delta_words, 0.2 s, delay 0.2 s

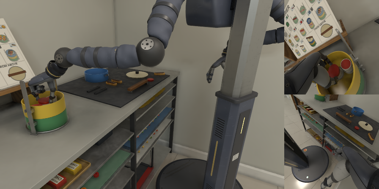R 458 374 1129, 15 92 -36, -97 21 12, 96, tips 15 -12 123, 21 106 124, 4 106 125, -13 107 122, -28 104 102. L -400 338 758, -13 99 2, 98 13 -17, 27, tips 15 -18 124, 15 -75 126, 7 -45 62, -11 -43 56, -22 -42 51. Base. Camera 1253, 0 39 92, 100 0 0

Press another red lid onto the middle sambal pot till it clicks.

Rt500500500i500500500m500500500r500500500l500500500 L left 2 down 3 close 16t501488498i502512498m500501501r500500500l500500500 B500500500
